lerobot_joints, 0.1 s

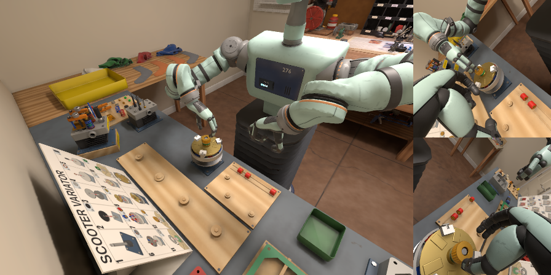R joints 55 39 -24 116 -132 113 123, 415 -79 166, 0 0 -100, 0 100 0, 44, tips 13 11 104, 20 67 105, 5 68 105. L joints -51 142 64 110 164 -54 -42, 405 136 223, 0 0 -100, -1 100 0, 28, tips 13 -11 90, 13 -67 91, 5 -37 63. Torso joints 230. Base. Camera 770 292 580, -52 -54 -66, -70 71 -4
{"right_j1.pos": 54.7, "right_j2.pos": 39.1, "right_j3.pos": -23.9, "right_j4.pos": 115.7, "right_j5.pos": -131.6, "right_j6.pos": 112.6, "right_j7.pos": 122.7, "right_grip.pos": 54, "right_thumb_x.pos": 12.8, "right_thumb_y.pos": 11.1, "right_thumb_z.pos": 104.3, "right_index_x.pos": 19.6, "right_index_y.pos": 67.4, "right_index_z.pos": 105.1, "right_middle_x.pos": 5.2, "right_middle_y.pos": 67.7, "right_middle_z.pos": 105.0, "left_j1.pos": -50.5, "left_j2.pos": 141.7, "left_j3.pos": 64.5, "left_j4.pos": 110.1, "left_j5.pos": 163.6, "left_j6.pos": -54.5, "left_j7.pos": -41.7, "left_grip.pos": 35, "left_thumb_x.pos": 13.3, "left_thumb_y.pos": -11.3, "left_thumb_z.pos": 90.4, "left_index_x.pos": 13.4, "left_index_y.pos": -67.4, "left_index_z.pos": 90.9, "left_middle_x.pos": 5.4, "left_middle_y.pos": -36.8, "left_middle_z.pos": 62.5, "t1.pos": 230.0, "forward.pos": 0.0, "left.pos": 0.0, "turn_left.pos": 0.0}

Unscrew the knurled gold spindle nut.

{"right_j1.pos": 51.7, "right_j2.pos": 38.8, "right_j3.pos": -25.1, "right_j4.pos": 115.5, "right_j5.pos": -132.6, "right_j6.pos": 110.2, "right_j7.pos": 121.5, "right_grip.pos": 52, "right_thumb_x.pos": 12.8, "right_thumb_y.pos": 12.1, "right_thumb_z.pos": 104.3, "right_index_x.pos": 19.7, "right_index_y.pos": 67.0, "right_index_z.pos": 105.2, "right_middle_x.pos": 5.2, "right_middle_y.pos": 65.7, "right_middle_z.pos": 105.0, "left_j1.pos": -50.5, "left_j2.pos": 141.7, "left_j3.pos": 64.5, "left_j4.pos": 110.1, "left_j5.pos": 163.6, "left_j6.pos": -54.5, "left_j7.pos": -41.7, "left_grip.pos": 35, "left_thumb_x.pos": 13.2, "left_thumb_y.pos": -10.9, "left_thumb_z.pos": 90.1, "left_index_x.pos": 13.4, "left_index_y.pos": -67.4, "left_index_z.pos": 90.8, "left_middle_x.pos": 5.4, "left_middle_y.pos": -36.8, "left_middle_z.pos": 61.8, "t1.pos": 230.0, "forward.pos": 0.0, "left.pos": 0.1, "turn_left.pos": 0.0}
